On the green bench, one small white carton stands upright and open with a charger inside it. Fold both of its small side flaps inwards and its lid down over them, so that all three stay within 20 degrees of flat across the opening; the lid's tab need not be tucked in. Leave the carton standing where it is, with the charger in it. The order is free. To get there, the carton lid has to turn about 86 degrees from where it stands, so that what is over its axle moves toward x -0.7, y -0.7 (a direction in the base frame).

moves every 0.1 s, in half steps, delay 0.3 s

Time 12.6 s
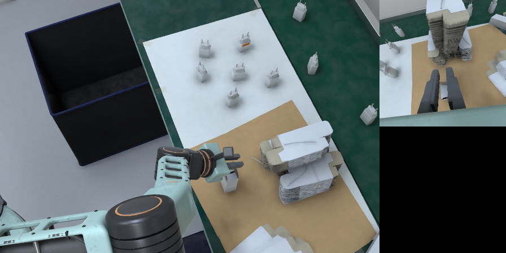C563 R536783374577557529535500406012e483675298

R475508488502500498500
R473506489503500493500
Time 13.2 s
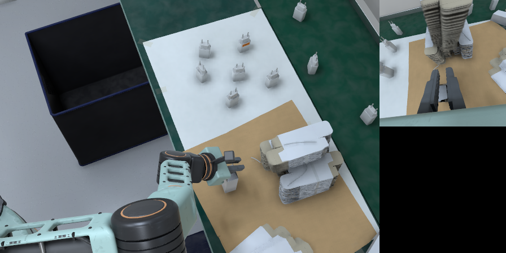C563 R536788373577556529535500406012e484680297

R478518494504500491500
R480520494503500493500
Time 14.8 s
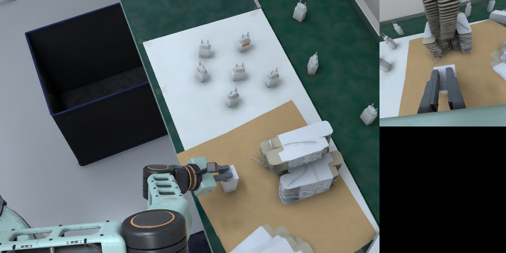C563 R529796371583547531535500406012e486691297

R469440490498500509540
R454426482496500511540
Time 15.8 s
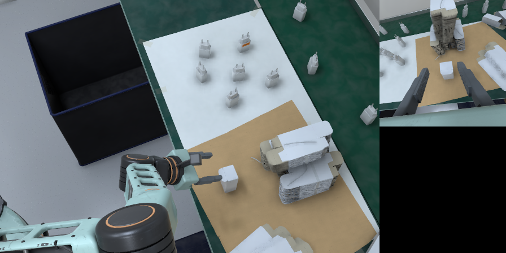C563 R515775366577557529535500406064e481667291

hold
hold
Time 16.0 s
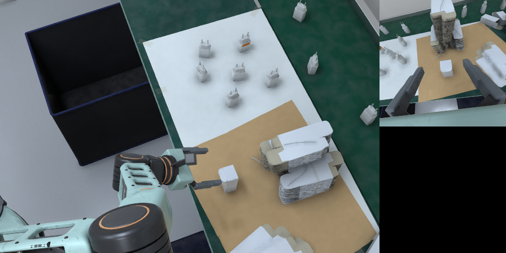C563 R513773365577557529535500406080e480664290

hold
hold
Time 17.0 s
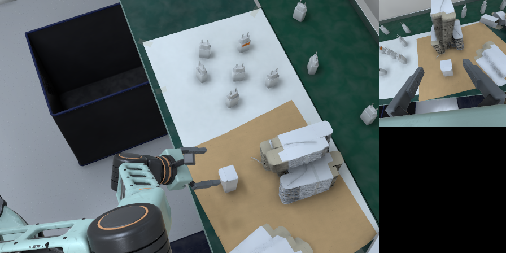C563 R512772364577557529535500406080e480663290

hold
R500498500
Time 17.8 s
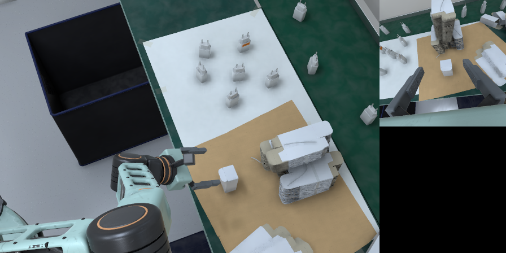C563 R512772364577557529535500406080e480663290

hold
R498498502
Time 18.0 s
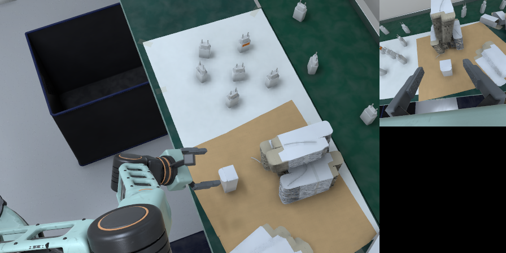C563 R513772364577557529535500406080e480663290

hold
hold
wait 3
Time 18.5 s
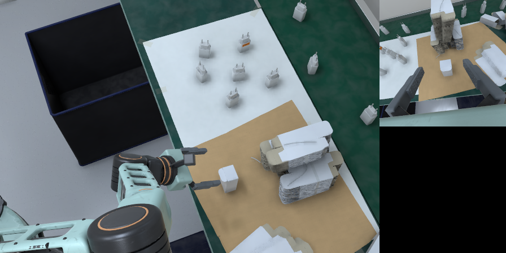C563 R513772364577557529535500406080e480663290

hold
hold
hold
hold
hold
hold
hold
hold
hold
hold
R500500500
done
